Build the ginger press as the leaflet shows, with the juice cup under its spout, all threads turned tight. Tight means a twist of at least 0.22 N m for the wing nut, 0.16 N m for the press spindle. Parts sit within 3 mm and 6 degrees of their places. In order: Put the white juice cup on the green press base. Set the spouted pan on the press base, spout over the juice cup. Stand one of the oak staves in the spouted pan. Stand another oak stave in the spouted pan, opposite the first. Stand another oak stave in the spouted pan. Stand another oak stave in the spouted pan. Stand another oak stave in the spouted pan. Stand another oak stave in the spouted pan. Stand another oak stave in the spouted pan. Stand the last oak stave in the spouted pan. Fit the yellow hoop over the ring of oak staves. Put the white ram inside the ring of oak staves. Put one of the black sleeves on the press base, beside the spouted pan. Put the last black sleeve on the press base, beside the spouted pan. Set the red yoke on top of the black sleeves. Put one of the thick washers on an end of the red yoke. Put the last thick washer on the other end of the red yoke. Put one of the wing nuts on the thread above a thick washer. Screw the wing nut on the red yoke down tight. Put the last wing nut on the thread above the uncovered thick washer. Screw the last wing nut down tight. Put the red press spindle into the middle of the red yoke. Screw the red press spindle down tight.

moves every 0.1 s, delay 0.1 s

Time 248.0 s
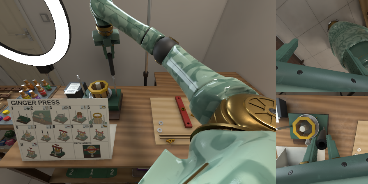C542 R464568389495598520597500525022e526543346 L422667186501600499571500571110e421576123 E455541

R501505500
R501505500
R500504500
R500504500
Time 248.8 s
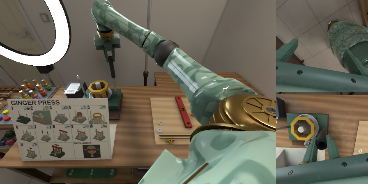C542 R464573389495598520597500525022e527545347 L422667186501600499571500571110e420576123 E455541

R500505499
R501505499
R501504500
R500504500
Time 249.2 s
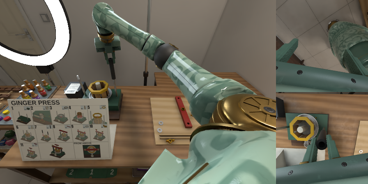C542 R464575389495598520597500525022e527548347 L422667186501600499571500571110e421576123 E455541

R500505500
R500505500
R501503500
R501501499
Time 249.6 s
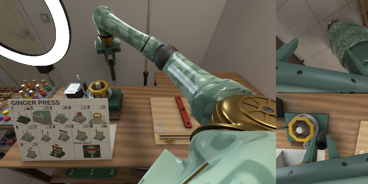C542 R464578389495598520597500525022e527549347 L422667186501600499571500571110e421576123 E455541

hold
hold
hold
R500503500
R500510500
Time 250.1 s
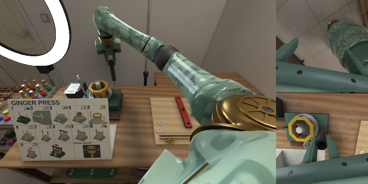C542 R464578389495598520597500525022e528550347 L422667186501600499571500571110e421576123 E455541

R500519500
R500527500
R500531500
R501533500
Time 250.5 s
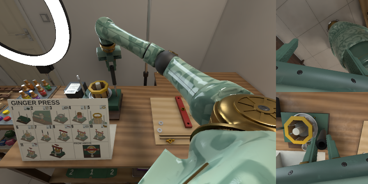C542 R464588389495598520597500525022e528554346 L422667186501600499571500571110e421576123 E455541

R501533500
R500533500
R500532500
R500530500
